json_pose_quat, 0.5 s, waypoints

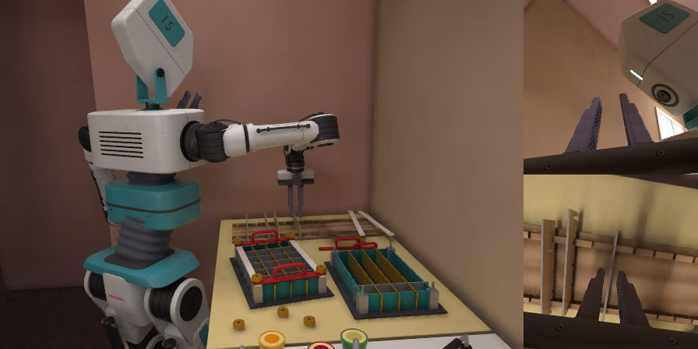R 468 -291 885, 0 0 -100, 54 -84 0, 20. L 233 -26 1329, -14 -65 74, -92 36 14, 30. Base. Camera -838 -883 1347, 85 48 -21, 48 -87 -3
{"right": {"position": [0.468, -0.291, 0.885], "rotation": [0.001, -0.959, -0.282, -0.002], "gripper": 0.020}, "left": {"position": [0.233, -0.026, 1.329], "rotation": [0.784, 0.251, -0.254, 0.507], "gripper": 0.030}, "base": [0.000, 0.000, 0.000]}

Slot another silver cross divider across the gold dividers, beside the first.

{"right": {"position": [0.467, -0.291, 0.865]}, "left": {"rotation": [0.783, 0.251, -0.259, 0.507]}, "base": [0.000, 0.000, 0.001]}
